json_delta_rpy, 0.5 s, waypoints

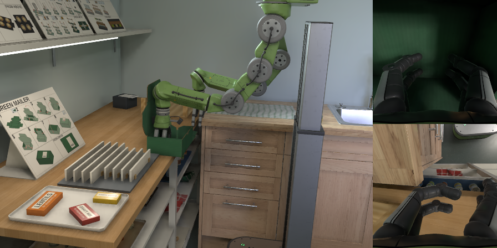R 431 -256 915, 0 -21 -98, 0 98 -21, 53, tips 18 27 101, 18 96 133, -18 96 134, -18 23 109. L 522 191 897, 1 0 -100, -2 100 0, 50, tips 18 33 147, 18 -33 146, -18 -35 146, -18 32 146. Base. Camera 81 1855 1477, 19 -95 -27, -98 -20 2

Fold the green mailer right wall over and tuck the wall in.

{"right": {"position": {"x": -5.6, "y": 27.6, "z": -59.9}, "rotation": {"roll": 4.9, "pitch": -0.2, "yaw": -1.1}, "grip": 0.48, "thumb": {"thumb_x": 0.0, "thumb_y": -2.1, "thumb_z": -6.0}, "index": {"index_x": 0.0, "index_y": 6.4, "index_z": -4.7}, "middle": {"middle_x": 0.0, "middle_y": 7.4, "middle_z": -5.7}, "ring": {"ring_x": 0.0, "ring_y": -1.0, "ring_z": -9.8}}, "left": {"position": {"x": -2.3, "y": -1.3, "z": -10.2}, "rotation": {"roll": 0.2, "pitch": 0.6, "yaw": 0.0}, "grip": 0.45, "thumb": {"thumb_x": 0.0, "thumb_y": -0.2, "thumb_z": 0.1}, "index": {"index_x": 0.0, "index_y": -6.8, "index_z": 1.3}, "middle": {"middle_x": 0.0, "middle_y": -1.2, "middle_z": 0.9}, "ring": {"ring_x": 0.0, "ring_y": -0.9, "ring_z": 1.1}}}
